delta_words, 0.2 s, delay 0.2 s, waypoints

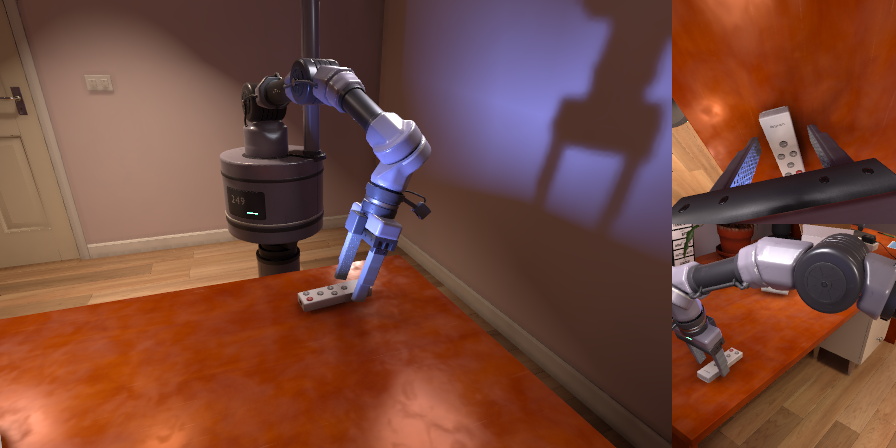R 31 349 559, -31 94 -13, 38 0 -93, 70. Camera 1126, 0 38 93, 100 -1 0

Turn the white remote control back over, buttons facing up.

R left 2 up 50 away 14 tipaway 0
